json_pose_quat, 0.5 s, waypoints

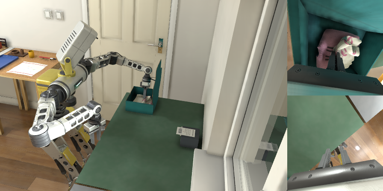R 314 -255 162, 0 0 -100, -50 -87 0, 30. L 428 451 52, 0 -37 -93, 0 -93 37, 3. Base. Camera 783 -1314 1124, -17 84 -51, 97 23 5
{"right": {"position": [0.314, -0.255, 0.162], "rotation": [0.001, -0.967, 0.256, -0.001], "gripper": 0.030}, "left": {"position": [0.428, 0.451, 0.052], "rotation": [0.190, 0.982, 0.000, 0.000], "gripper": 0.003}, "base": [0.000, 0.000, 0.000]}

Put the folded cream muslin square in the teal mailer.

{"left": {"position": [0.428, 0.460, 0.050], "rotation": [0.175, 0.985, 0.002, -0.001], "gripper": 0.001}}
